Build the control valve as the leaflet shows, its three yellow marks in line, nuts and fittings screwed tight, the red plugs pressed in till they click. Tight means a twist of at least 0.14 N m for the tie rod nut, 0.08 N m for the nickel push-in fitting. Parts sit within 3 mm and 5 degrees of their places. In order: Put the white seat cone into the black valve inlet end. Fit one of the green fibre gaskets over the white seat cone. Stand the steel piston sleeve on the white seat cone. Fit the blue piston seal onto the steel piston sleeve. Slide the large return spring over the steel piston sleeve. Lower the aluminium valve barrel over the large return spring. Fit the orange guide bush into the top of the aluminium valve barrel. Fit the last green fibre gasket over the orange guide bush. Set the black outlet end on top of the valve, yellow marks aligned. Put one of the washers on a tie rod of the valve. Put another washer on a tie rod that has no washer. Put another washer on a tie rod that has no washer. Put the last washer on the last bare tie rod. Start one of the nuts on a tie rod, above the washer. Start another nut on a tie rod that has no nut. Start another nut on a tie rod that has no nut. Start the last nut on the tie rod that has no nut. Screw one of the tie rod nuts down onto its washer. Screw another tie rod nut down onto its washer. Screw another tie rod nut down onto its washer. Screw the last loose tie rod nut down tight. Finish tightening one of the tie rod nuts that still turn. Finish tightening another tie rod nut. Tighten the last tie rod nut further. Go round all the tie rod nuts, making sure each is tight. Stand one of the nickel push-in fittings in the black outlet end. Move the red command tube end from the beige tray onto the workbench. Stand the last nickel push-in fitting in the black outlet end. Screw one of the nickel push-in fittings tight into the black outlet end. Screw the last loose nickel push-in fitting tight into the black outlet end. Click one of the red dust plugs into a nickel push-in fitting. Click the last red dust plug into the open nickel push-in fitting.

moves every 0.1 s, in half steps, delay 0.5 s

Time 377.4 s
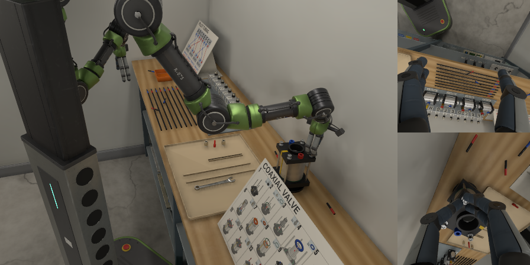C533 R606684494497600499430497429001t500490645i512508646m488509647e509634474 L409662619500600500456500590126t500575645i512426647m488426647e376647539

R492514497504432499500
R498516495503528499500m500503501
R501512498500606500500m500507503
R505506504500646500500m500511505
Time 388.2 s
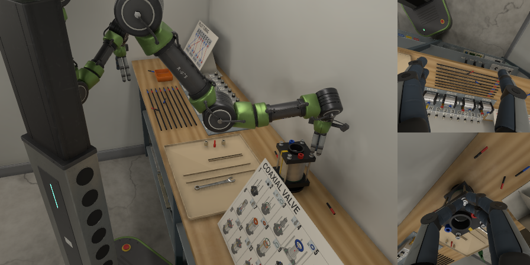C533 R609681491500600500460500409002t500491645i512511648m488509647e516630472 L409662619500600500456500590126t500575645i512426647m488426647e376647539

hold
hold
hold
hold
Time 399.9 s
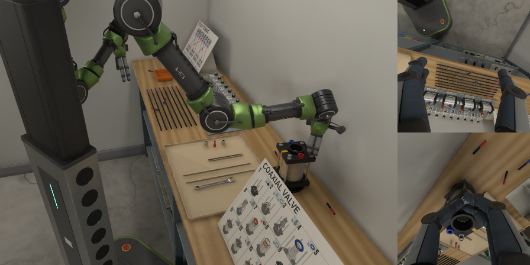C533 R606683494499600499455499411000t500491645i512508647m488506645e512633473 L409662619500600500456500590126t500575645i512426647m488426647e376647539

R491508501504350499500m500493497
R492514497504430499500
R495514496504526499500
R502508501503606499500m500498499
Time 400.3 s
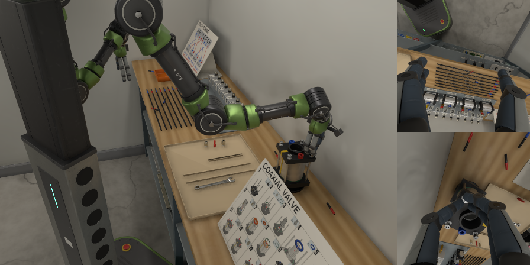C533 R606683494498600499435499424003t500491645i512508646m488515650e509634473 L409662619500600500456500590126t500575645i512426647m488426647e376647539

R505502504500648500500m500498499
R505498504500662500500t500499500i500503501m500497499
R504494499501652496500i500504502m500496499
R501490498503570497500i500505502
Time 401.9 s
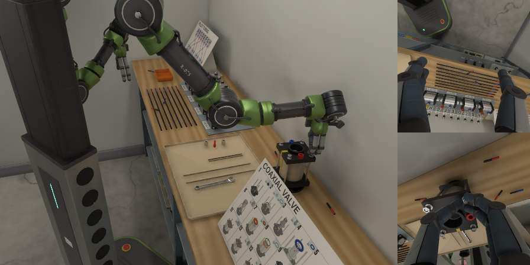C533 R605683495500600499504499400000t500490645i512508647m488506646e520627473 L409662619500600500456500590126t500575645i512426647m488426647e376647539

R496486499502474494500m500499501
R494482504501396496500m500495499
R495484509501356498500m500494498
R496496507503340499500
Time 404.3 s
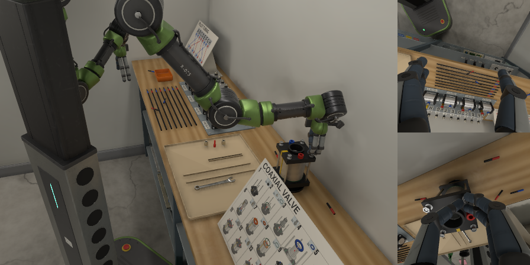C533 R605683495500600499504499400000t500491646i512509647m488506645e520627473 L409662619500600500456500590126t500575645i512426647m488426647e376647539

R497490503503476497500m500510505
R493490502501396498500i500500501m500508504
R490494499501364496500m500500501
R493494496503388497500m500494498
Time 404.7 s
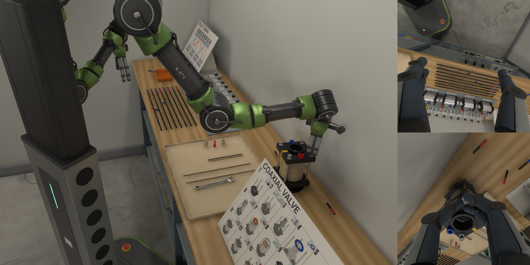C533 R606683495498600499446498416000t500491646i512508646m488507645e512633473 L409662619500600500456500590126t500575645i512426647m488426647e376647539

Rm500493497
Ri500500499m500494497
hold
hold
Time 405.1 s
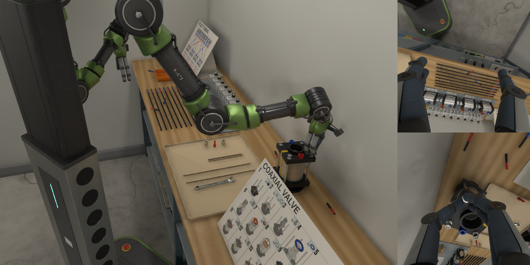C533 R606683495498600500435498424004t500491646i512508646m488516650e510634473 L409662619500600500456500590126t500575645i512426647m488426647e376647539

hold
R496506501498450499500
R494512504498416499500
R497514503500456500500
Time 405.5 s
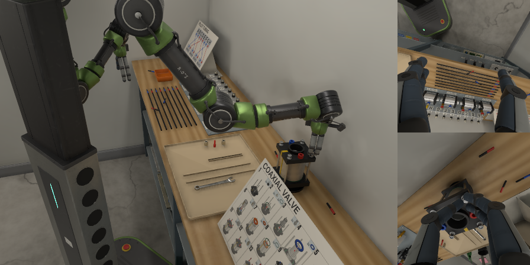C533 R605683494499600500478500403001t500491646i512508647m488510647e515630472 L410662619500600500456500590126t500575645i512426647m488426647e376647539

R499514502500536500500
R503506503500610500500
R506500506501648498500i500500501
R507498504501662498500m500499501
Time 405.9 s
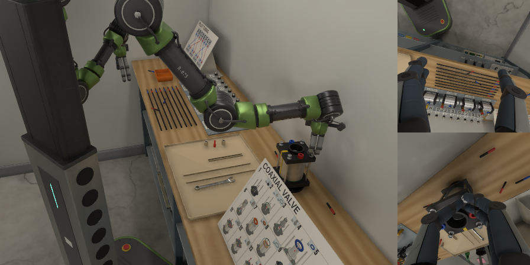C533 R605683494499600500479500402000t500491646i512508646m488508647e516630472 L409662619500600500456500590126t500575645i512426647m488426647e376647539

R506494500501650496500m500498501
R501490498504570495500i500500501m500497500
R496486499504474495500m500495499
R494484504503396497500m500494498
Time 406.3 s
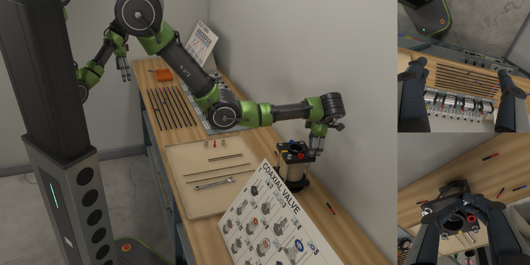C533 R605685494499600499485498401000t500491646i512508646m488508646e517629472 L409662619500600500456500590126t500575645i512426647m488426647e376647539

R497484509501356498500i500499499m500500499
R496496507503340499500m500503499
R490508503504350499500i500499498m500503500
R492516497504432499500
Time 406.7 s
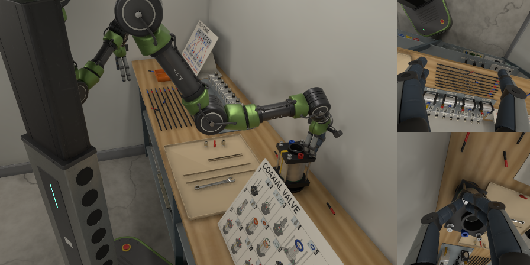C533 R606684494498600499424497435001t500491646i512508647m488510648e508635474 L409662619500600500456500590126t500575645i512426647m488426647e376647539

R495516496504528499500m500501501
R500512500502606501500i500501500m500503503
R504508506500646500500m500505504
R504504506500662500500i500500501m500505504
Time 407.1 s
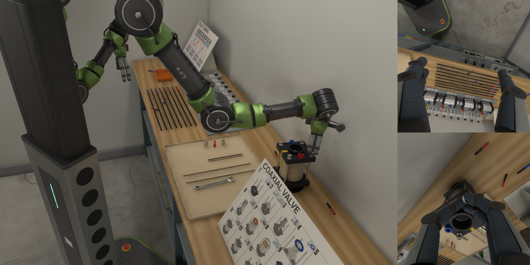C533 R606683495500600498472498404000t500491646i512508647m488506646e515631473 L409662619500600500456500590126t500575645i512426647m488426647e376647539

R504502501503652499500m500507505
R498498499503572497500m500508505
R494494500503476497500m500508505
R494492504503396499500m500509504
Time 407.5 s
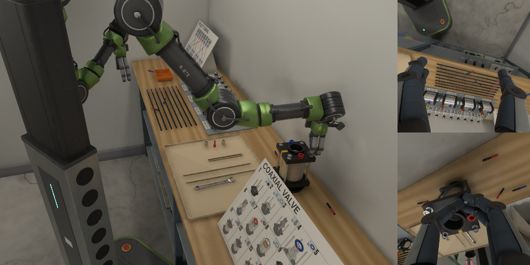C533 R606684494500600499493499400000t500491646i512508646m488505644e517629472 L409662619500600500456500590126t500575645i512426647m488426647e376647539

R495488509503356499500i500501500m500499499
R493496508503340499500i500502500m500495497
R490506503505350498500
R492514497504432499500i500500499m500496498
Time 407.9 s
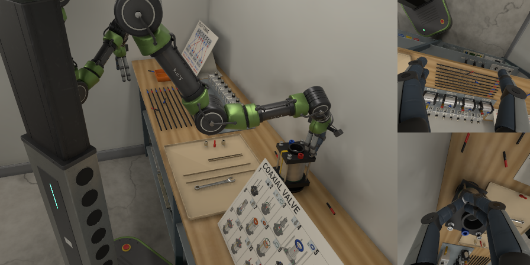C533 R606683494498600499422498438000t500491646i512508647m488507647e508635474 L409662619500600500456500590126t500575645i512426647m488426647e376647539

R498514495503528499500i500499500
R503510499503606499500i500498500m500498499
R507504504500646500500i500498501m500498499
R507498504501662498500
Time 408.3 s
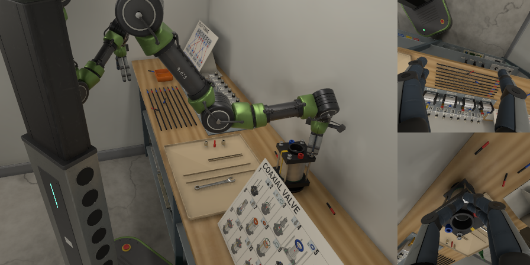C533 R606683495499600498472498404002t500491646i512508647m488512649e515631473 L410662619500600500456500590126t500575645i512426647m488426647e376647539

R506496502501652496500i500500501m500498499
R501490498502572494500i500501501m500497499
R496486499503476497500i500503501m500496499
R496482505503396497500i500502500m500499500
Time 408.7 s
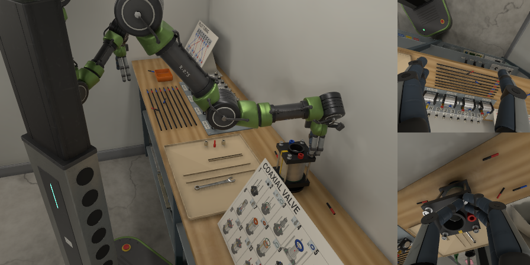C533 R605684495500600499493499400000t500491646i512508646m488508647e517629472 L409662619500600500456500590126t500575645i512426647m488426647e376647539

R497484509503356499500i500503499
R496496507503340499500
R490508503504350499500i500499498
R492516497504432499500i500499499
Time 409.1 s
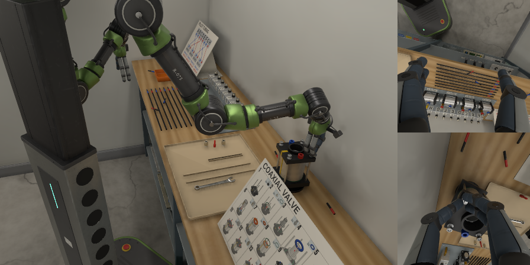C533 R606684494498600499422498438000t500491646i512506647m488509647e508635474 L409662619500600500456500590126t500575645i512426647m488426647e376647539

R496516494503528499500i500499500
R503514499500606500500i500499501m500503502
R505508504500646500500m500506504
R505506504501662498500m500508505
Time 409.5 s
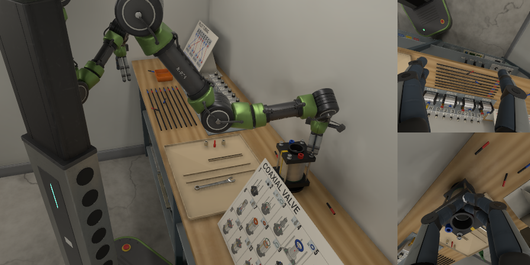C533 R606683495499600498472498404000t500491646i512509646m488507646e515631473 L409662619500600500456500590126t500575645i512426647m488426647e376647539

R504502501501652496500m500509505
R499500497503572497500m500509505
R494494498503476497500m500510505
R492492504503396499500
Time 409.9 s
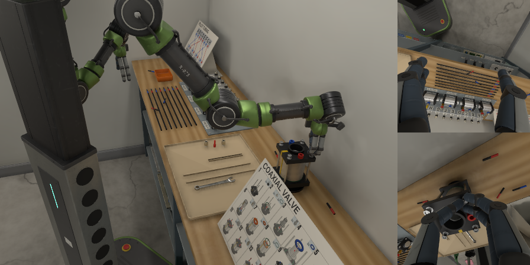C533 R605684494500600499484499401000t500491646i512509646m488505644e517629472 L409662619500600500456500590126t500575645i512426647m488426647e376647539

R495488509501356498500m500500499
R493496508503340497500i500503501m500494497
R490506503505350498500m500493497
R492514497504432499500i500501500m500495498
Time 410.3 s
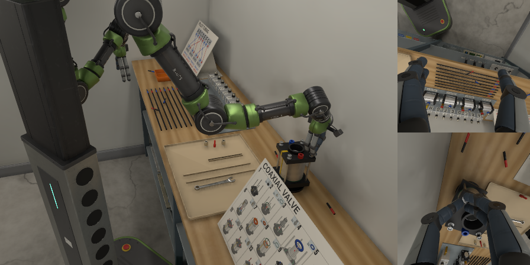C533 R606683494498600499422498438000t500491646i512508647m488508646e508635474 L409662619500600500456500590126t500575645i512426647m488426647e376647539

R498516495503528499500i500499500
R503510499500608500500i500497500m500498499
R507504504500646500500i500497500m500497499
R507498504501662498500
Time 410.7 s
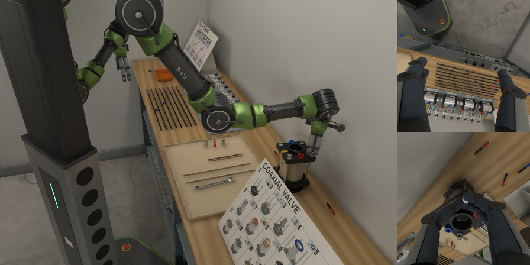C533 R606683495499600498472498404003t500491646i512508647m488513649e515631473 L410662619500600500456500590126t500575645i512426647m488426647e376647539

R506494500503652497500m500497499
R500480500504572495500i500501499m500496498
R496468501503476497500t500501499i500502500
R495468502501396496500
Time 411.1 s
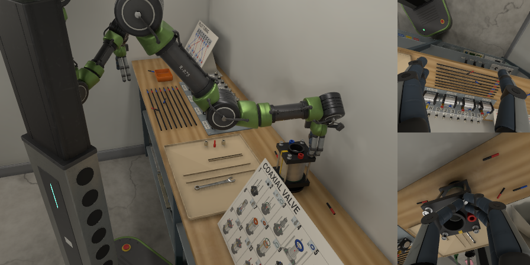C533 R605685495500600499485499401000t500491646i512508646m488509647e516629472 L409662619500600500456500590126t500575645i512426647m488426647e376647539

R500478500501370498500t500499500m500502501
R527490469503432497500t500499500
R552498440503510497500
R552500440503548499500
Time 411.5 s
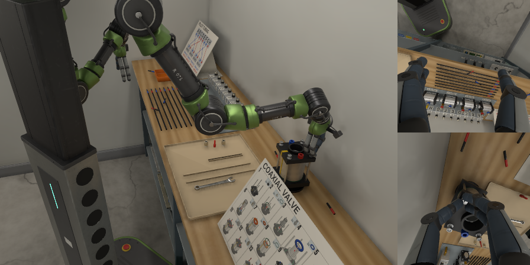C533 R606684494498600499422498438000t500491646i512507647m488508647e508635474 L409662619500600500456500590126t500575645i512426647m488426647e376647539

R535498459
hold
hold
hold
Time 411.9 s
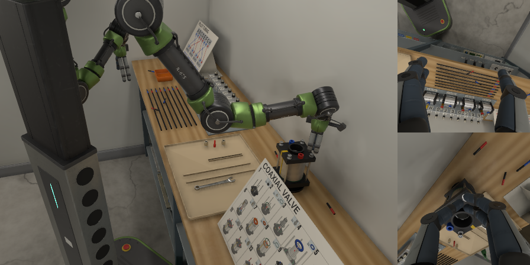C533 R607681494499600499462499407000t500491645i512508646m488507646e514631473 L409662619500600500456500590126t500575645i512426647m488426647e376647539

hold
hold
hold
hold
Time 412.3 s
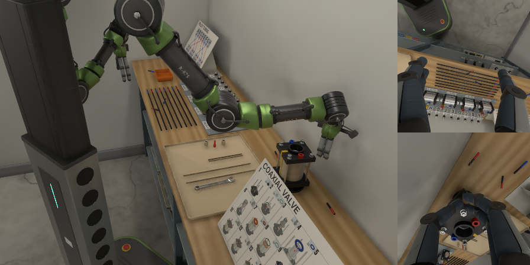C533 R614681487499600500445500417000t500491645i512508646m488508646e517629470 L410662619500600500456500590126t500575645i512426647m488426647e376647539

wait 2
R479496518500454500500
R465496534500408500500
R450496548500370500500
R445496549503360499500
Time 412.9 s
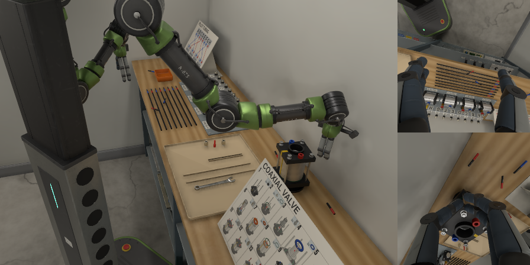C533 R614681486500600500444500417000t500491645i512508646m488508646e517629470 L409662619500600500456500590126t500575645i512426647m488426647e376647539

R458496536503392499500
R472498520504434501500
R487504508
R493510502
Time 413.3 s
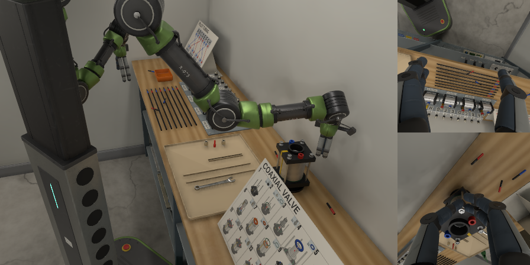C533 R611681489500600499467499406000t500491645i512508646m488508646e518628470 L409662619500600500456500590126t500575645i512426647m488426647e376647539

R494518498
R496520499500508500500
R497518501498550499500
R499512504498598499500
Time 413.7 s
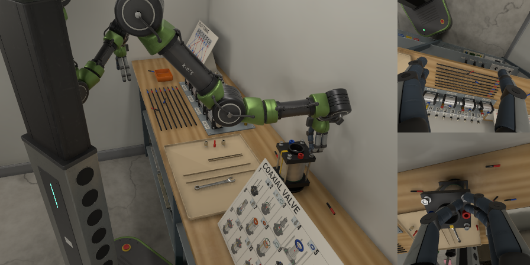C533 R605681495501600500520500402000t500491645i512508646m488508646e522626472 L410662619500600500456500590126t500575645i512426647m488426647e376647539

R502510507498636499500m500502502
R508508509501656498500m500503503
R506504506503664499500
R506502502503652497500
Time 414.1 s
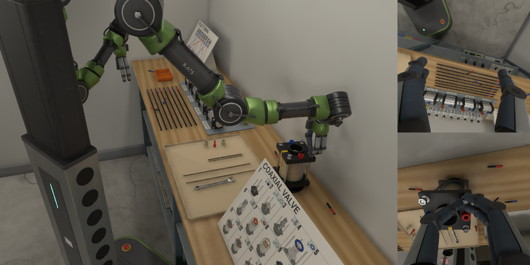C533 R605683494500600500521500402000t500491645i512508646m488507646e522625472 L409662619500600500456500590126t500575645i512426647m488426647e376647539

R499498497503570497500m500503503
R494488498504474495500i500499500m500500501
R492484504503396497500i500498500m500498499
R495484509503356499500i500497500m500496497
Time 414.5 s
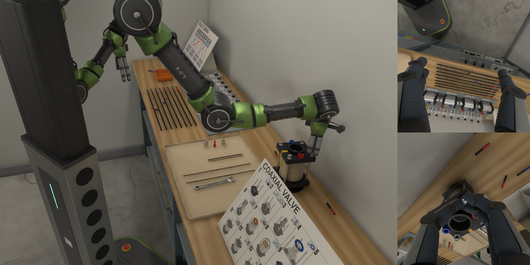C533 R606684495499600498455498411000t500491645i512508646m488507645e514631473 L409662619500600500456500590126t500575645i512426647m488426647e376647539

R495494509503340499500i500498500m500497498
R492508504503350499500i500497499m500500499
R492516497504430499500i500500499
R498514495504526499500i500501500
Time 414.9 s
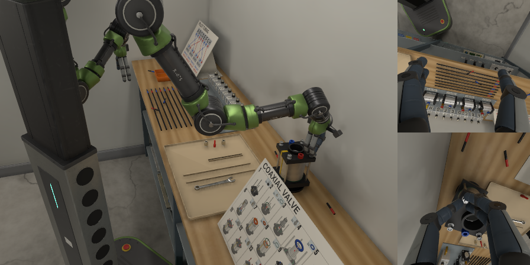C533 R606684494499600499429499430002t500491645i512509647m488510648e508635474 L410662619500600500456500590126t500575645i512426647m488426647e376647539

R503508499503606499500m500502501
R505502504500646500500i500504502m500503503
R505500504500662500500i500508503m500505504
R504498499501652498500i500511504m500506504
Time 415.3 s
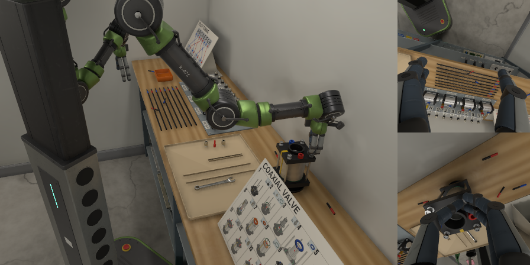C533 R605683495500600498491498400000t500491645i512507647m488507646e517629473 L409662619500600500456500590126t500575645i512426647m488426647e376647539

R499494497503572497500i500512504m500507504
R492488497503476497500i500512504m500507503
R490486503503396497500
R493486508501356498500i500495498m500497497
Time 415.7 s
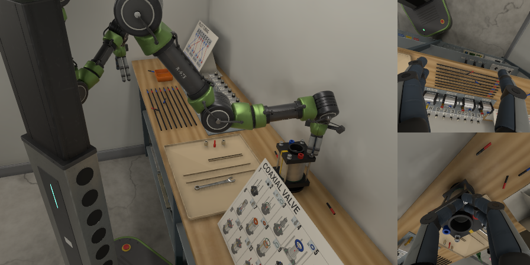C533 R606684495499600499455498411000t500491645i512505646m488507646e514631473 L409662619500600500456500590126t500575645i512426647m488426647e376647539

R496494507503340497500
R493508502503352499500m500495497
R494516498504432499500
R497516497504528499500
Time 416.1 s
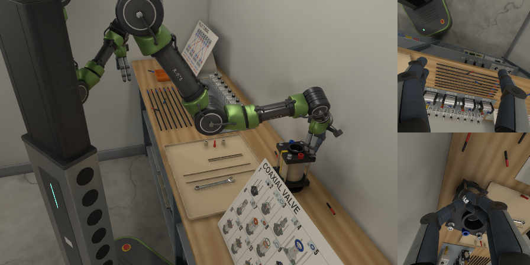C533 R606684495499600499424499435004t500491645i512513648m488510649e508635474 L410662619500600500456500590126t500575645i512426647m488426647e376647539

R503508499502606501500
R505504504500646500500m500501501
R505500504500662500500i500502502m500502502
R504498501503652497500i500505503m500503503
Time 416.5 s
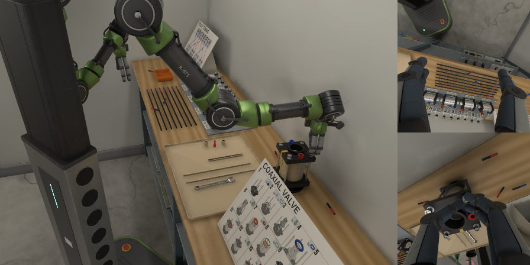C533 R605684495500600499500499400001t500491645i512509647m488508646e517629473 L409662619500600500456500590126t500575645i512426647m488426647e376647539

R498492499503570497500i500506503m500504503
R494488500503474497500i500507503
R492486506503396499500
R495486509503356499500i500499498m500498497
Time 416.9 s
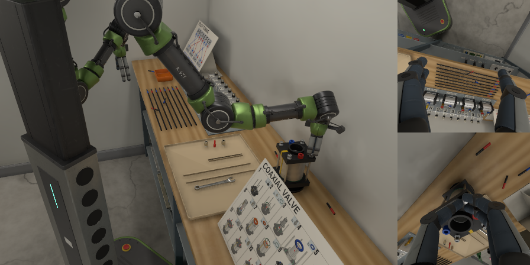C533 R606684494499600498455498411000t500491645i512506646m488507646e514631473 L409662619500600500456500590126t500575645i512426647m488426647e376647539

R496494507503340499500i500496497m500497497
R493506502504350499500i500494497m500498498
R494514498504432499500
R498516495503528499500i500499500
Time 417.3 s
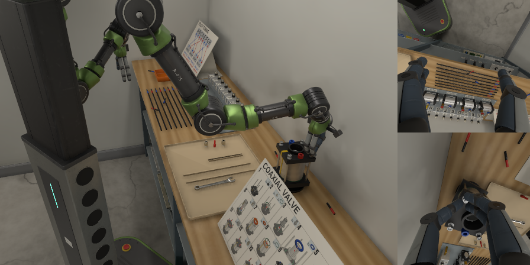C533 R606684494499600499429499430003t500491645i512510648m488510649e508635474 L410662619500600500456500590126t500575645i512426647m488426647e376647539

R503508499501608498500
R505502504501646498500i500503502m500502502
R505500504501662498500i500506503m500504503
R504496499503650497500i500509505m500505504
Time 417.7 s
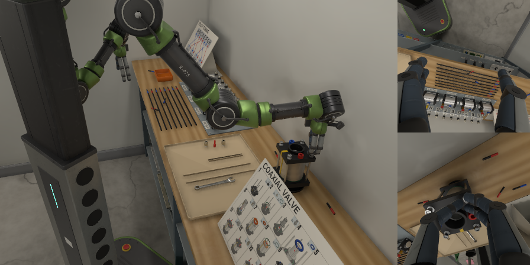C533 R605683495500600498492498400000t500491645i512508646m488508646e518629473 L409662619500600500456500590126t500575645i512426647m488426647e376647539

R499492497503570497500i500510505m500505504
R492488497503476497500i500511504m500506503
R490486503503398499500i500510503
R493486508503356499500
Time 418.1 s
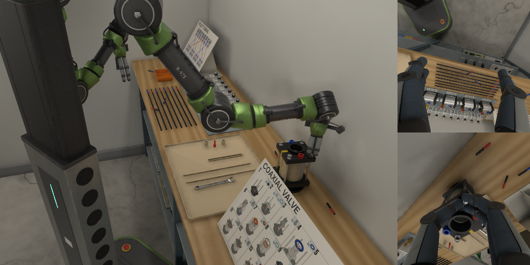C533 R606685495499600498465498406000t500491645i512505645m488506645e514631473 L409662619500600500456500590126t500575645i512426647m488426647e376647539

R496494507503340499500i500493496m500496497
R493508502503350499500i500491496
R494516498504432499500
R498516495503528499500i500497499
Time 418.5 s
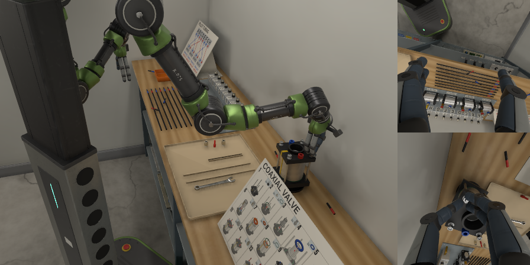C533 R606684495499600499429499430005t500491645i512513650m488511649e508635474 L410662619500600500456500590126t500575645i512426647m488426647e376647539

R502508501503606499500i500496499
R504502506500646500500i500496499m500500501
R504498506503662499500
R503496503503652497500i500500502m500500502
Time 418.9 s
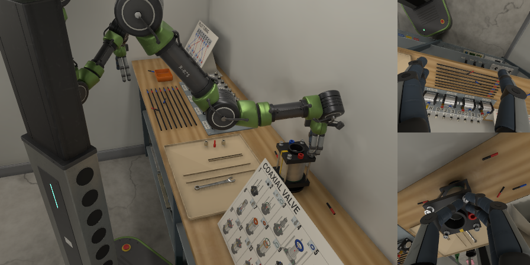C533 R605684495500600499500499400002t500491645i512511647m488509647e517629473 L409662619500600500456500590126t500575645i512426647m488426647e376647539

R498490499503570497500i500503503
R494486500503474497500i500508504m500496500
R494484506503396499500
R494484511503356499500i500504499m500498497
